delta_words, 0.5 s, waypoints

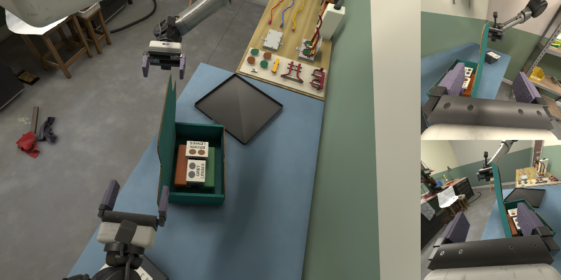R -110 460 153, 8 0 100, 100 3 -8, 94. L -101 460 517, 3 0 -100, -100 -3 -3, 94. Base. Camera 723, 7 85 53, 100 -8 0

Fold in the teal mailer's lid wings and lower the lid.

R left 3 down 21 away 12 tipaway 0 L left 4 down 20 near 12 tipaway 0 B500500500
